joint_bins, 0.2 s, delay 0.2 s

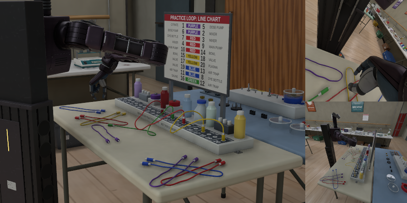R joints 70 47 -89 128 92 -69 -49, 296 -71 132, 7 -14 -99, -60 79 -15, 14, tips 13 21 104, 13 58 105, 5 37 62, -8 34 55, -18 33 50. Torso joints 647. Base. Camera -1146 -1191 526, 84 49 -22, 50 -86 0

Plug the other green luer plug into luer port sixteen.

146 117 102 120 142 126 82 43 128 128 128 128 128 128 128 128 128 128 128 128 128 128 128 128 128 128 128
